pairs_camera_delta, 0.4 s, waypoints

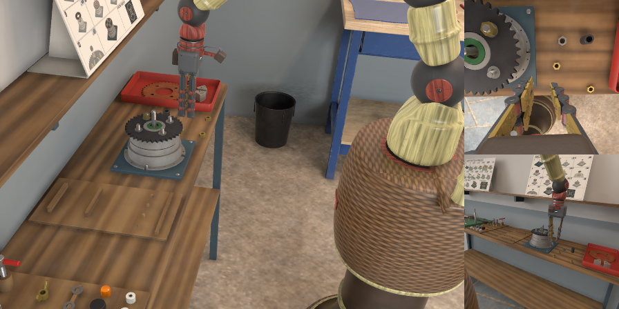R -124 -133 1471, -10 83 54, 12 -53 84, 30. Base. Camera 800, 6 -84 -54

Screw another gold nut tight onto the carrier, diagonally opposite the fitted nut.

position x=+39 y=+42 z=+55 rotation rx=-0.4 ry=+1.7 rz=-1.9 | base forward=+0 left=+0 turn_left=+0.0
